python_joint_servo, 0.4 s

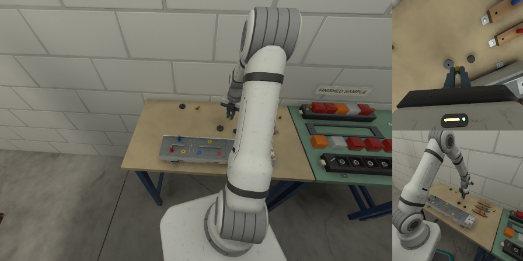R joints 23 35 108 0 37 20, 531 -203 104, 0 -1 -100, -69 -73 0, 12. Torso joints 572. Base. Head -15 52. Camera -4 130 747, 60 -17 -78, -27 -96 0
arm.servo_j([0.405, 0.604, 1.890, -0.008, 0.644, 0.357])
arm.gripper.move(0.012)
torso.move(0.572)
base.move(0.000, 0.000, 0.000)
head.move(-0.269, 0.901)

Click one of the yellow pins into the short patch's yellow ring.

arm.servo_j([0.248, 0.467, 2.103, -0.001, 0.575, 0.366])
arm.gripper.move(0.000)
base.move(0.000, 0.000, -0.001)
head.move(-0.268, 0.901)
